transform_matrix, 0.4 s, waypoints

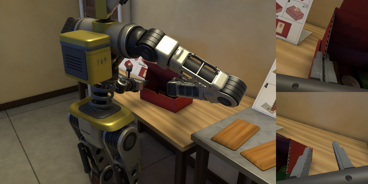R 413 -191 976, 97 13 -21, 19 -92 34, 44. L 417 99 902, 98 -4 -18, -3 -100 4, 2. Base. Camera -640 -742 1461, 69 59 -42, 65 -76 -1
right matrix: 0.148 0.192 0.970 0.413 0.365 -0.922 0.127 -0.191 0.919 0.335 -0.206 0.976; gripper: 0.044
left matrix: 0.181 -0.034 0.983 0.417 0.031 -0.999 -0.040 0.099 0.983 0.038 -0.179 0.902; gripper: 0.002
base: 0.000 0.000 0.000

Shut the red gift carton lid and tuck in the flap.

right matrix: 0.149 0.396 0.906 0.464 0.676 -0.709 0.199 -0.183 0.721 0.583 -0.374 1.039; gripper: 0.059
left matrix: 0.175 -0.032 0.984 0.417 0.032 -0.999 -0.038 0.099 0.984 0.038 -0.174 0.902; gripper: 0.000
